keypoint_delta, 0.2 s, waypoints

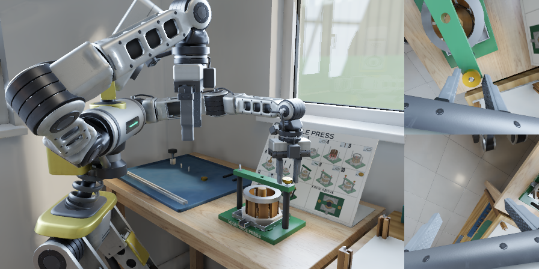R -21 131 639, 0 100 0, 11 0 99, 110. L 249 354 941, 0 100 1, 99 0 10, 38. Base. Camera 535, 0 22 98, 100 2 0

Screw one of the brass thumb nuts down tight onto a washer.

R500500500 L500499500493501521506501479 B499500500
